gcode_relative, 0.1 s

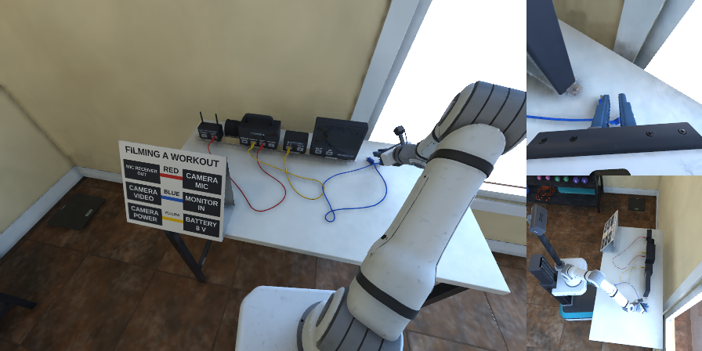R 697 -274 906, 74 18 -65, 42 -87 25, 13. Base. Camera 2 155 1520, 66 4 -75, 6 -100 0

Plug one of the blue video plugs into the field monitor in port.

G91 G1 X1.5 Y1.4 Z-2.7 A0.0 B0.0 C1.0 S13.5
